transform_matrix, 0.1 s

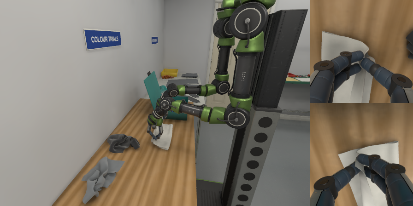R 453 -117 927, 0 0 -100, -100 6 0, 0, tips 0 -5 146, 12 2 147, -12 5 148. L 452 136 926, -1 -1 -100, 100 4 -1, 0, tips 0 7 145, 12 -5 146, -12 -7 146. Base. Camera 276 944 1494, 20 -90 -38, -98 -21 0
right matrix: -0.060 -0.998 -0.001 0.453 -0.998 0.060 0.004 -0.117 -0.004 0.001 -1.000 0.927; gripper: 0.000; thumb: 0.000 -0.005 0.146; index: 0.012 0.002 0.147; middle: -0.012 0.005 0.148
left matrix: -0.042 0.999 -0.007 0.452 0.999 0.042 -0.005 0.136 -0.005 -0.007 -1.000 0.926; gripper: 0.000; thumb: 0.000 0.007 0.145; index: 0.012 -0.005 0.146; middle: -0.012 -0.007 0.146
base: 0.000 0.000 0.000

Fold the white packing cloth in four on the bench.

right matrix: -0.059 -0.998 0.004 0.474 -0.998 0.060 0.004 -0.118 -0.004 -0.004 -1.000 0.901; thumb: 0.000 0.019 0.132; index: 0.012 -0.015 0.138; middle: -0.012 -0.015 0.137
left matrix: -0.045 0.999 -0.002 0.473 0.999 0.045 -0.004 0.137 -0.004 -0.002 -1.000 0.900; thumb: 0.000 -0.013 0.134; index: 0.012 0.011 0.138; middle: -0.012 0.008 0.139
